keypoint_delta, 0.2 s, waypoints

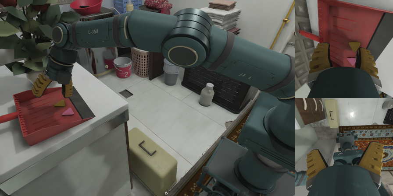R 190 101 738, 0 100 0, 64 0 77, 87. L -307 352 441, -43 87 -23, 67 48 56, 61. Camera 697, 1 64 77, 100 -2 0

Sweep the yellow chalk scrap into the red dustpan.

R500500500 L502497500499499498504504503
